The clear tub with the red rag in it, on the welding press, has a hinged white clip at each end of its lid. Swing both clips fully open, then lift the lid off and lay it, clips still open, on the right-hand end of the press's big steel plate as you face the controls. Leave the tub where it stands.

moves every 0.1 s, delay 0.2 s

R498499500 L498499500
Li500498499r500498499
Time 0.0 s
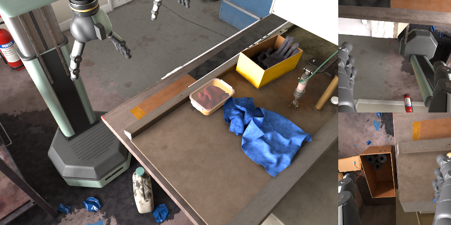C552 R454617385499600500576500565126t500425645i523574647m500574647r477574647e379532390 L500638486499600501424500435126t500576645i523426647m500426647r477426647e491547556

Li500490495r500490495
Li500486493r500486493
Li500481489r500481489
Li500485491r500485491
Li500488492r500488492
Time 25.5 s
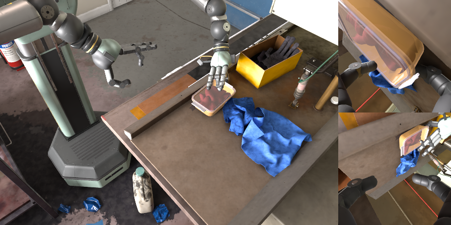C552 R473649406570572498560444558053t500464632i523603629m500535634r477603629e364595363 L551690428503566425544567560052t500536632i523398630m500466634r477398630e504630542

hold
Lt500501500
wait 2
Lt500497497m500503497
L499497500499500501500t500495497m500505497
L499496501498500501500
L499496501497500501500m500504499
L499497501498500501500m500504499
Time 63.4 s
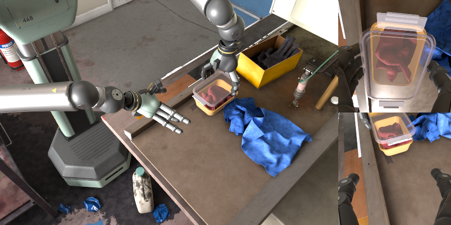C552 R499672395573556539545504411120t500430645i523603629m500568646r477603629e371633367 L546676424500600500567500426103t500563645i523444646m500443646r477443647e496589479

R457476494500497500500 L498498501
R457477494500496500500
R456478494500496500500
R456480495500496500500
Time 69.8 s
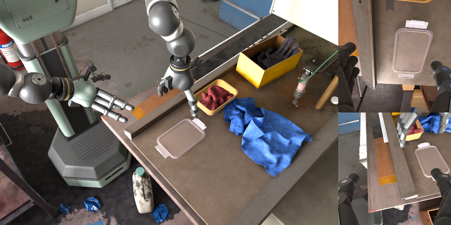C552 R458651390569555546553504415120t500430645i523603629m500568646r477603629e334625356 L508668395500600500565500424122t500571645i523432647m500431646r477431647e484583465

hold
hold
L499499501
hold
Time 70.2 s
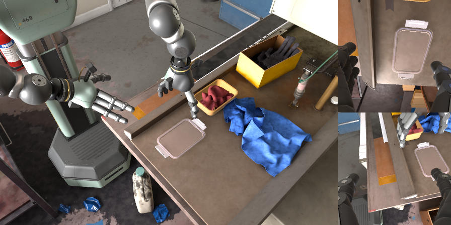C552 R459651389569555546553505415120t500430645i523603629m500568646r477603629e334625356 L508668395500600500565500424122t500571645i523432647m500431646r477431647e484583465

hold
hold
hold
hold
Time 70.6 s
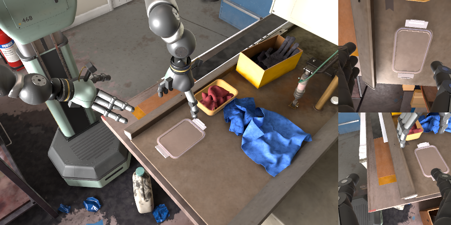C552 R459651389569555546553505415120t500430645i523603629m500568646r477603629e334625356 L508668395500600500565500424122t500571645i523432647m500431646r477431647e484583465

hold
hold
hold
hold
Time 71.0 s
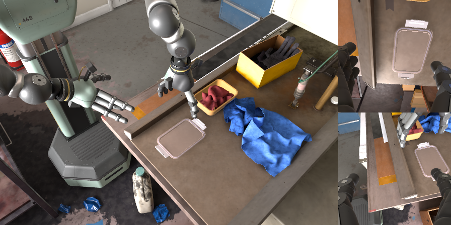C552 R459651390569555546553505415120t500430645i523603629m500568646r477603629e334625356 L508668395500600500565500424122t500571645i523432647m500431646r477431647e484583465

hold
hold
hold
hold
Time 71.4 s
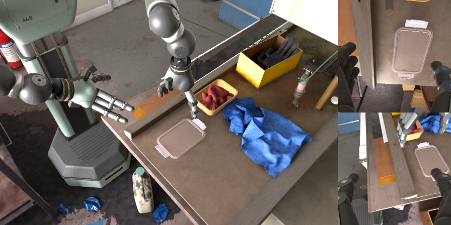C552 R459651390569555546553505415120t500430645i523603629m500568646r477603629e334625356 L508668395500600500565500424122t500571645i523432647m500431646r477431647e484583465

done
